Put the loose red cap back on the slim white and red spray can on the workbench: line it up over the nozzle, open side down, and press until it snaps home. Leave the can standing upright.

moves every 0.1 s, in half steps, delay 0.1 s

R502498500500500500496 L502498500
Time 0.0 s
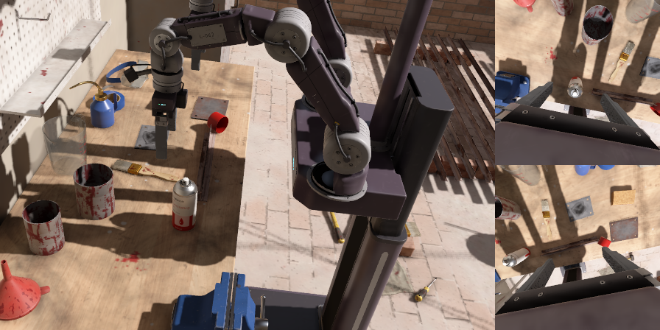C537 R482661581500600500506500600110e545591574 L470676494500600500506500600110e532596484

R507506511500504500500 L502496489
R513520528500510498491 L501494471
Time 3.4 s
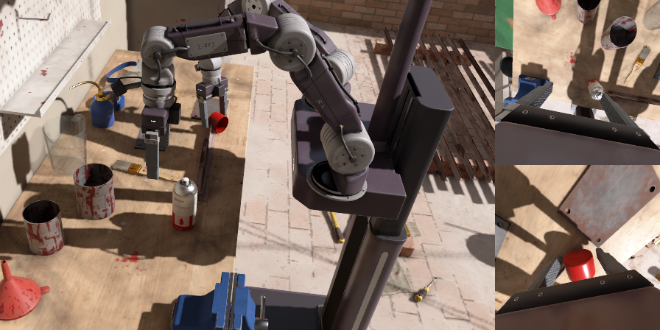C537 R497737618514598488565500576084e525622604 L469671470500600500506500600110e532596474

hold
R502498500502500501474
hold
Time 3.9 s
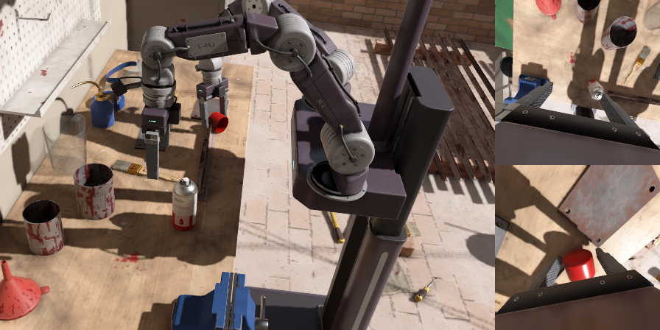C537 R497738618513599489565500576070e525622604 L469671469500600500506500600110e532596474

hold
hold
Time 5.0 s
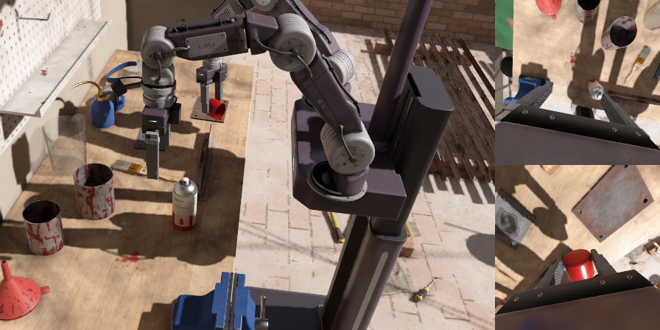C537 R493721615505599484556511582061e530612601 L469671469500600500506500600110e532596474

R442438427476458538500
R443440415476458538500
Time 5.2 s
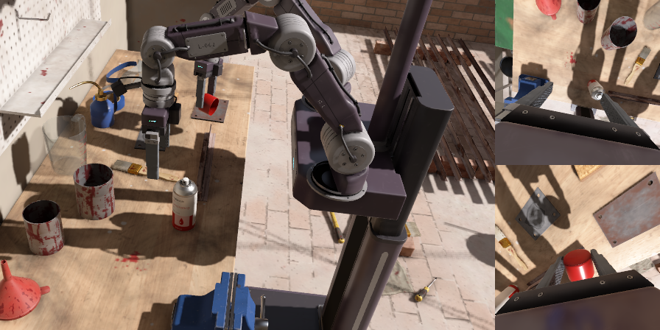C537 R486715610494597477541523588061e532608599 L469671469500600500506500600110e532596474

R448442403478460538500
R453444396478460538500
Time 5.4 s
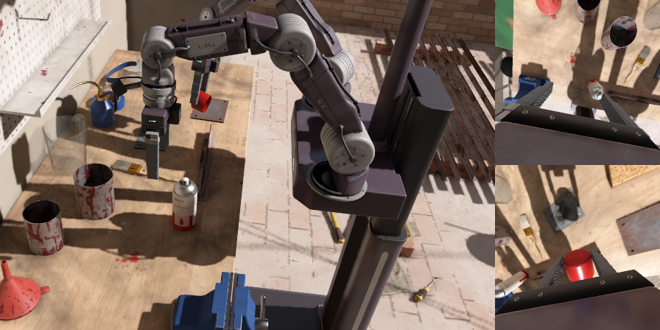C537 R480708601486594468523535591061e534606598 L469671469500600500506500600110e532596474

R460448392476460538500
R468452388476458538500
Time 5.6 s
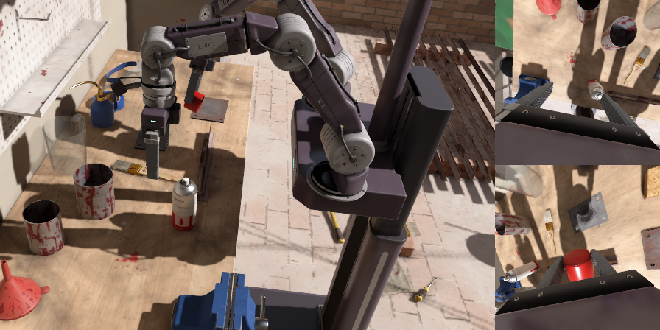C537 R475703591479589459505543590061e534604595 L469671469500600500506500600110e532596474

R475454385476458538500
R481456383476460538500
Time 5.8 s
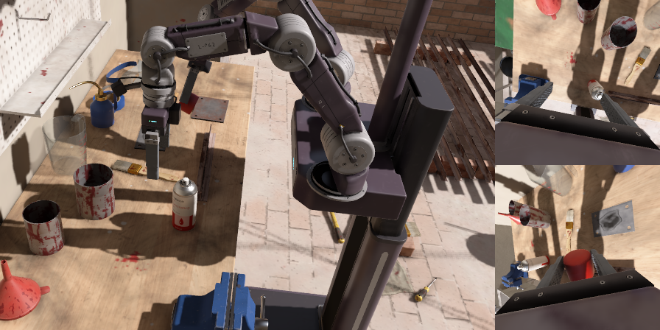C537 R471698579474582448485549586061e534603593 L469671469500600500506500600110e532596474

R487458384474460539500
R493460384477458540500
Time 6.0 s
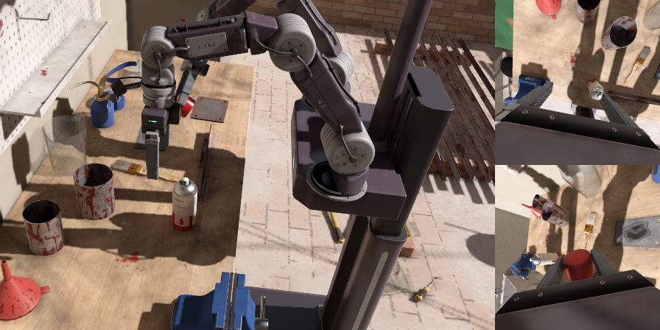C537 R469693567472574438466553578061e533603590 L469671469500600500506500600110e532596474

R502464385477458540500
R510466387476458538500
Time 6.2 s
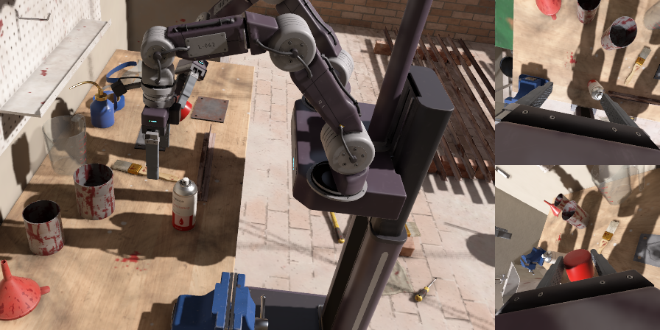C537 R467689555472564428447552567061e532603588 L469671469500600500506500600110e532596474

R518470393476460538500
R523476398476460538500
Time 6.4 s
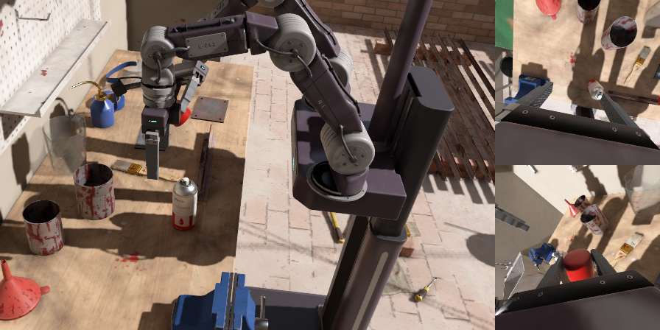C537 R468686543476555420431548554061e529605585 L469671469500600500506500600110e532596474

R530480402476458537500
R535486405476458537500
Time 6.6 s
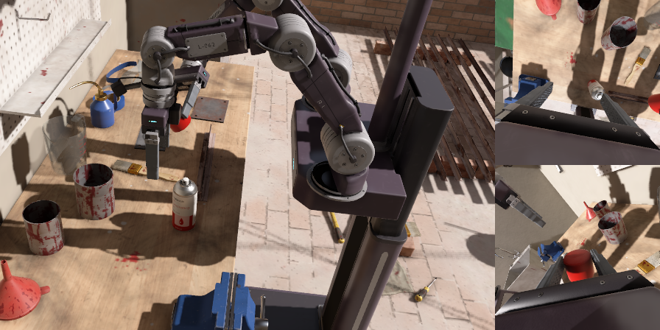C537 R470683533481545413418541539061e527607582 L469671469500600500506500600110e532596474

R541492412476458538500
R547498419476458538500
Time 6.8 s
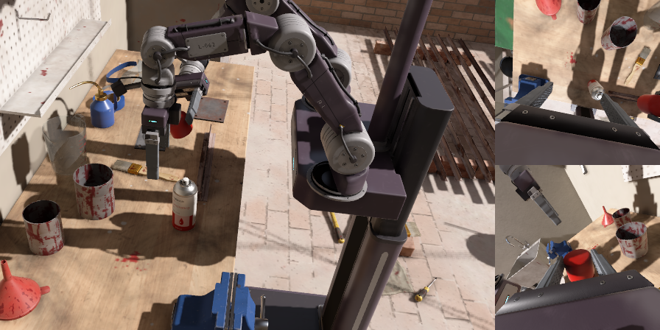C537 R473681523490536407408532523061e523610579 L469671469500600500506500600110e532596474

R552506426478458538500
R551514428480462536500
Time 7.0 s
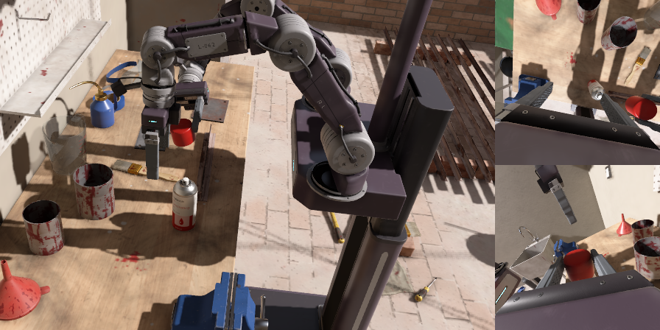C537 R478681514500527404402520506061e520614576 L469671469500600500506500600110e532596474

R533524422485474524500
R513532415491486512500
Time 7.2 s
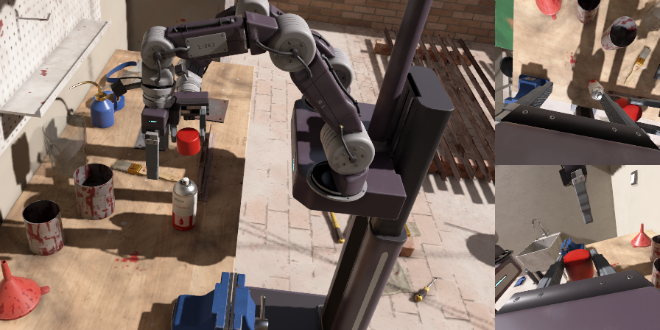C537 R483683506511521403401507491061e517619572 L469671469500600500506500600110e532596474

R504532429495494505500
R499526453
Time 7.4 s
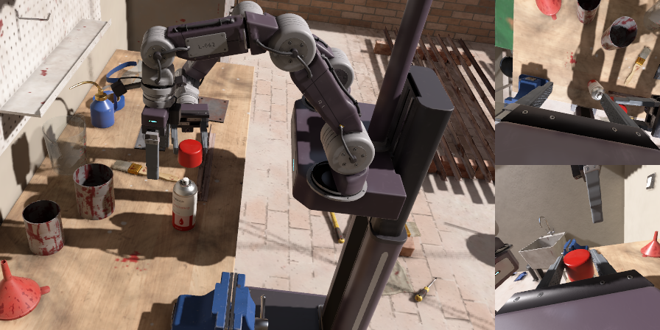C537 R484686497516518403401501484061e514625566 L469671469500600500506500600110e532596474

R499514478
hold
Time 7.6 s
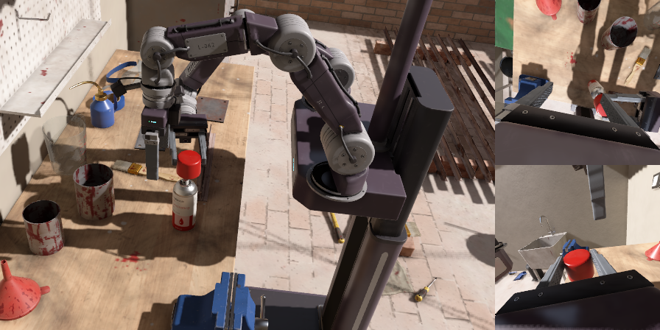C537 R484689492517517403401500483061e513628563 L468672469500600500506500600110e532596474

R502500501
hold
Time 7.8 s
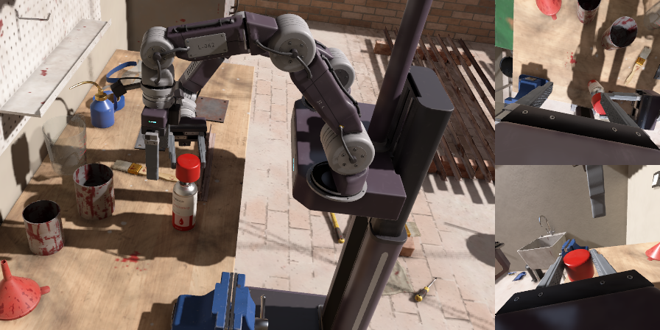C537 R484690491516517403401500483061e513629562 L469672469500600500506500600110e532596474

hold
hold
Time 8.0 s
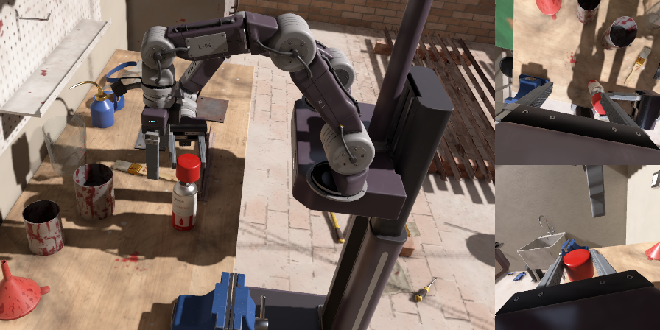C537 R484690491516517403401500484061e513629562 L469671469500600500506500600110e532596474

hold
R501498504
hold
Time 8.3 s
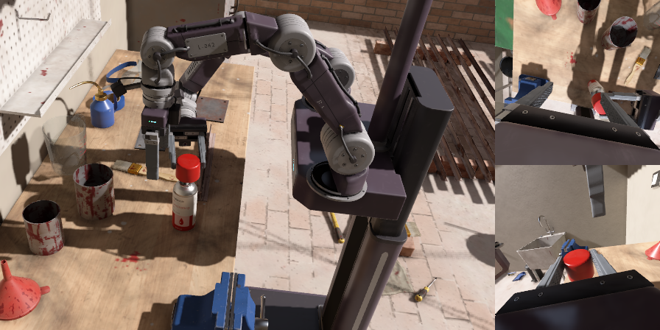C537 R484690491516517403401500484061e513629562 L469672469500600500506500600110e532596474

hold
hold
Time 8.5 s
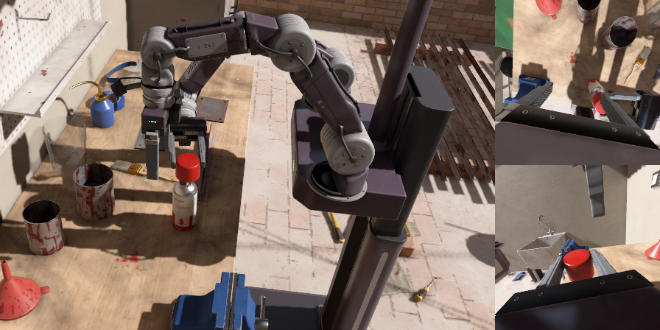C537 R484690491516517403401500484061e513629562 L469671469500600500506500600110e532596474

R499518504
R496538509502500501500
R496546507
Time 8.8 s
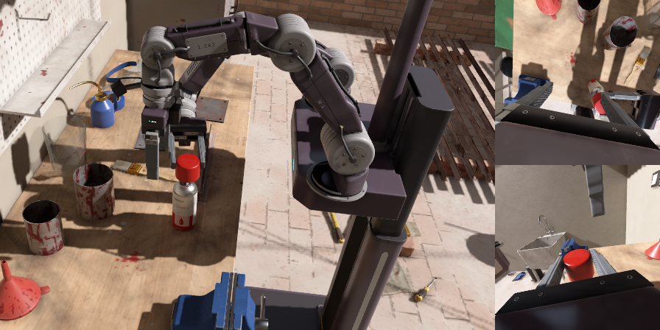C537 R484691491516517403401500484061e512630562 L469671469500600500506500600110e532596474

R499540504
R502530501
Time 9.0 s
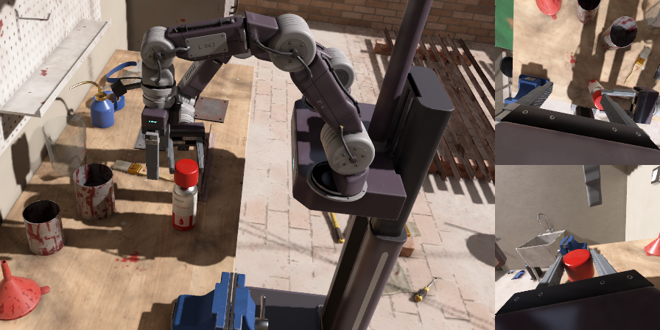C537 R483696492516518403401500484061e511634563 L469671469500600500506500600110e532596474

R502522501500500500492
R504518501
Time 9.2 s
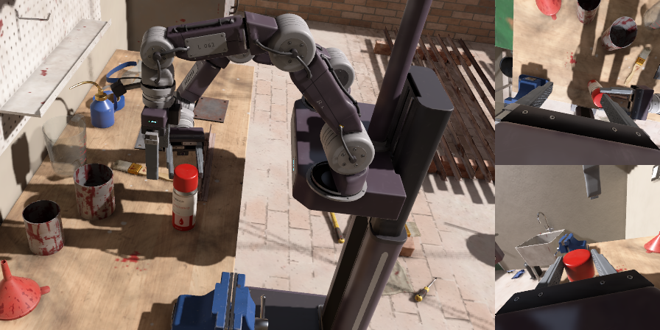C537 R483700492516518403401500484063e510637563 L468672469500600500506500600110e532596474

R502516501
R502514501
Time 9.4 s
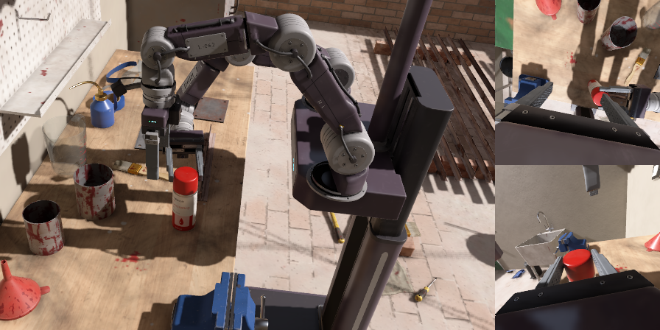C537 R483702492516518403401500483063e510639563 L469671469500600500506500600110e532596474

R502518501
R502520500
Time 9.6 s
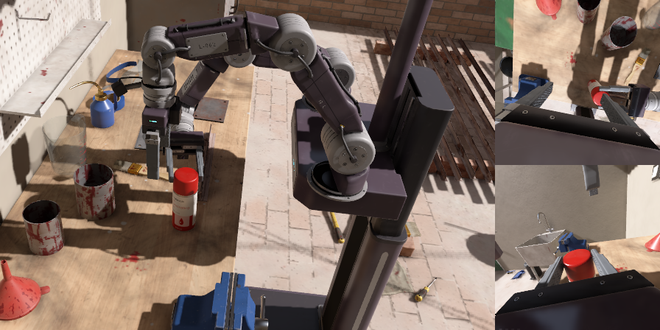C537 R483702492516516403401499483063e510640563 L469671469500600500506500600110e532596474

hold
hold
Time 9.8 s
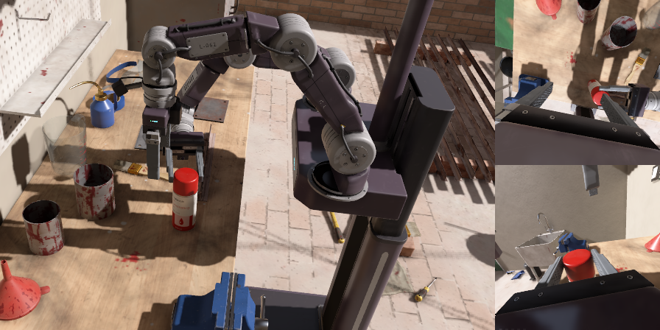C537 R483702492516516403401499483064e510641563 L469671469500600500506500600110e532596474

R502508501
R502500501
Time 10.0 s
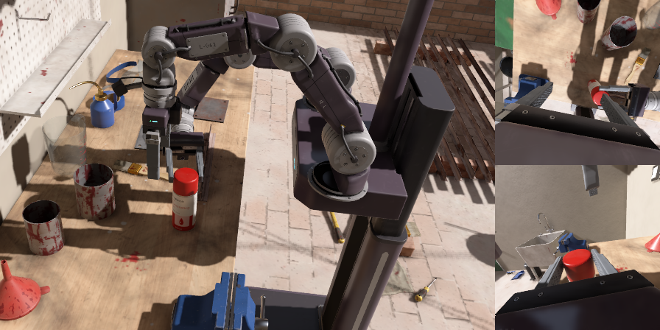C537 R483702492516516403401499483064e509641563 L469671469500600500506500600110e532596474

R502494501
R502488501
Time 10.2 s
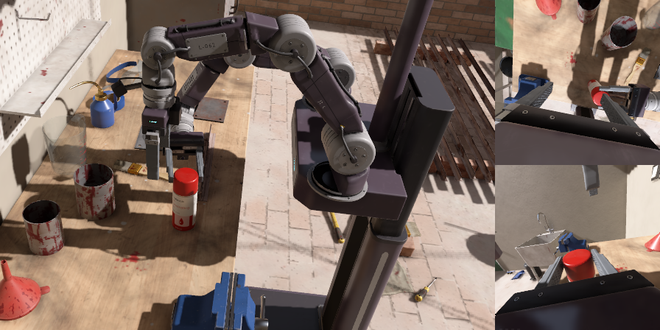C537 R483702492516516403401500484064e510640563 L469672469500600500506500600110e532596474

hold
hold
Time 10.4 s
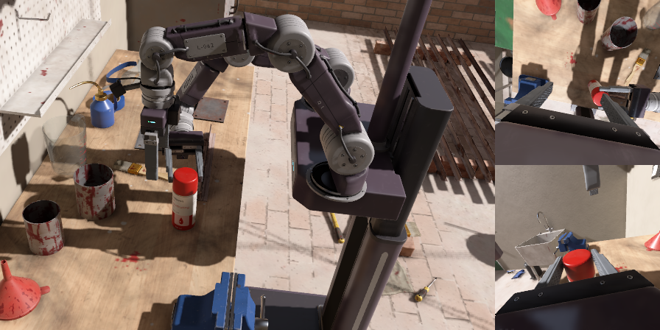C537 R482702492516518403401500484064e510638563 L468672469500600500506500600110e532596474

R504494501
hold
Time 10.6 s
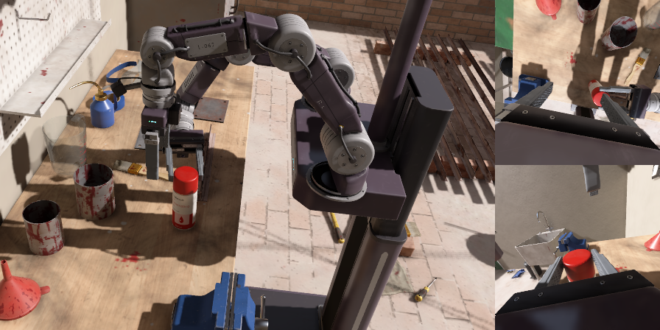C537 R483701492516518403401500483064e510638563 L469671469500600500506500600110e532596474

hold
L502498501
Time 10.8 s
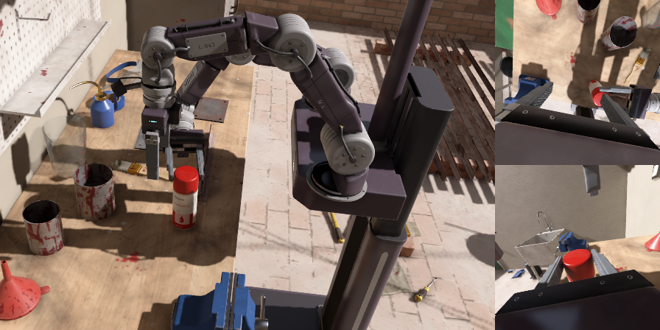C537 R483701492516518403401500483064e510638563 L469671469500600500506500600110e532596474

R502500501
R502504501
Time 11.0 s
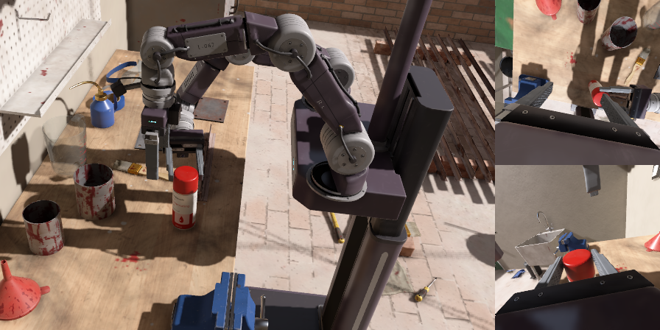C537 R483701492516518403401500483064e510638563 L468671469500600500506500600110e532596474

R502506501
R502506501
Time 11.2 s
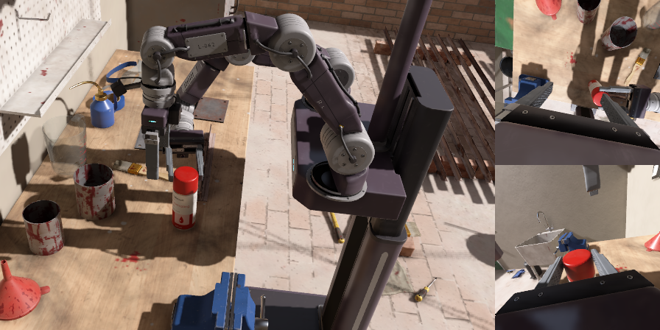C537 R483702492516518403401500483064e510638563 L469671469500600500506500600110e532596474

R502502501500500500528
hold
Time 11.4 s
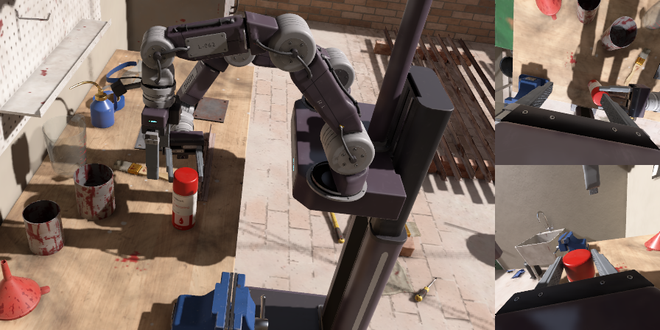C537 R483702492516518403401500483064e510639563 L469671469500600500506500600110e532596474

hold
hold
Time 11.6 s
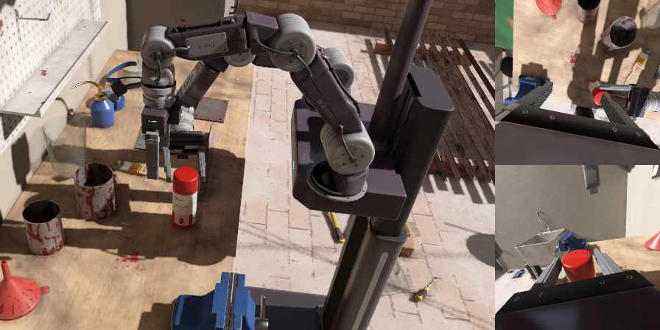C537 R483702492516518403401500483090e510639563 L469671469500600500506500600110e532596474

R500494510500500500508
R499484529
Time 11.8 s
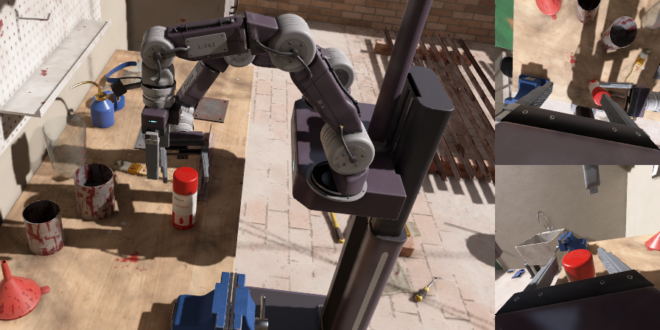C537 R483703492516518403401500483092e510639563 L469671469500600500506500600110e532596474

R495472548
R492462563
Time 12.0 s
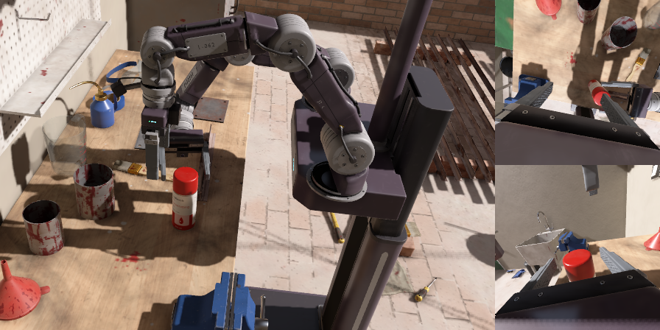C537 R482701495516518403401500483100e510638564 L469671469500600500506500600110e532596474

R492452570
R492448570
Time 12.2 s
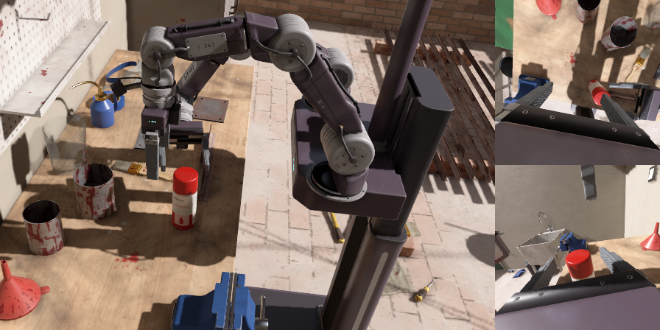C537 R481697501516518403401500484100e510635569 L469671469500600500506500600110e532596474

R492448563
R494454553
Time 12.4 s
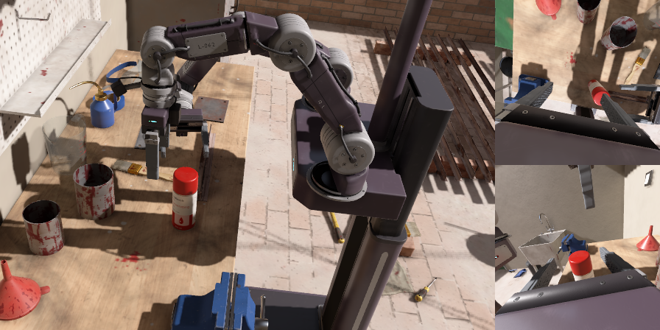C537 R480692509516518403401500484100e511632573 L469671469500600500506500600110e532596474

R496466536
R500482516
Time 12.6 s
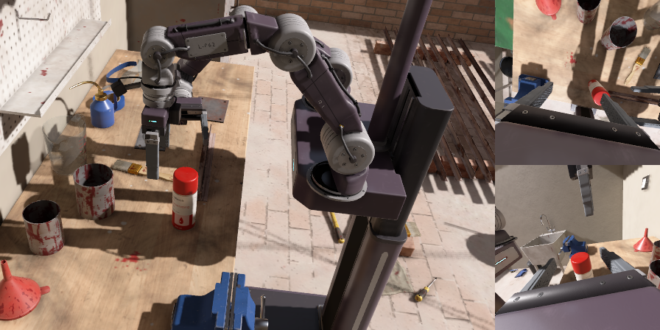C537 R479687515516518403401500484100e513629577 L469671469500600500506500600110e532596474

hold
hold
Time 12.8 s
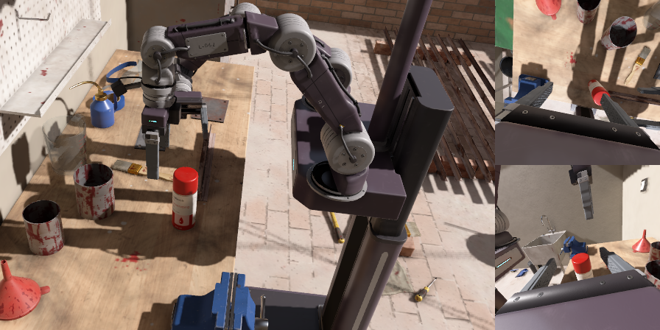C537 R479685517516518403401500484100e513628578 L469671469500600500506500600110e532596474

hold
hold
hold
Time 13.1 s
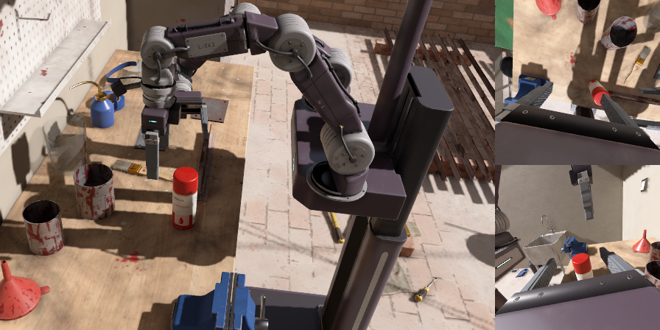C537 R479685517516518403401500483100e513628578 L469671469500600500506500600110e532596474

R504500499
hold
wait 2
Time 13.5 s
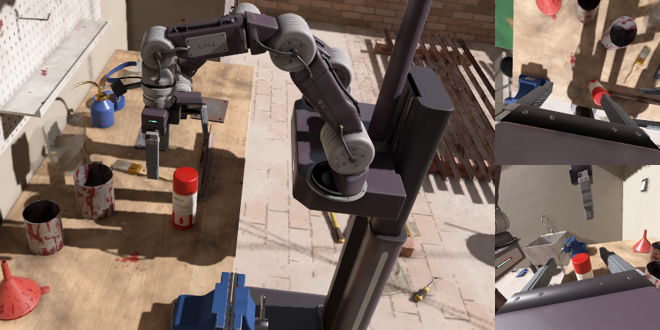C537 R479685516516518403401500483100e513628578 L469671469500600500506500600110e532596474

hold
hold
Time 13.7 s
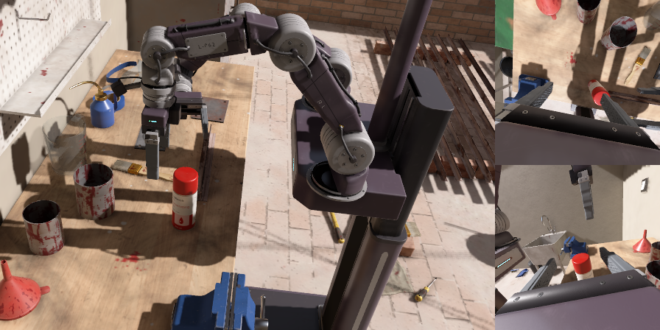C537 R479685516516518403401500483100e513628578 L469671469500600500506500600110e532596474

hold
hold
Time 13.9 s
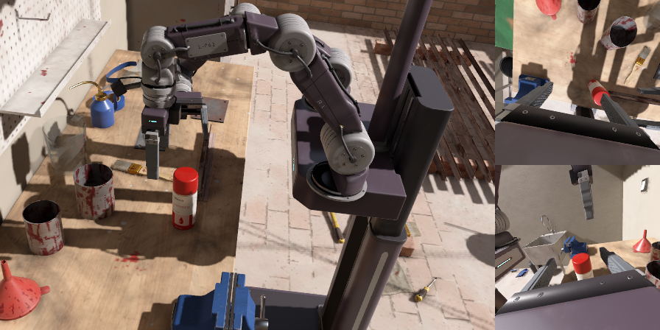C537 R479685516516518403401500483100e513628578 L469671469500600500506500600110e532596474

hold
hold
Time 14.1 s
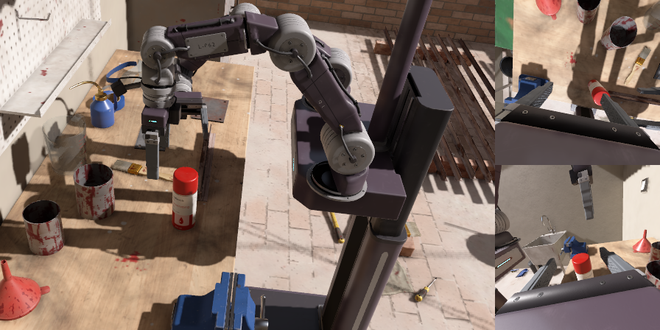C537 R479685516516518403401500483100e513628578 L469671469500600500506500600110e532596474

done
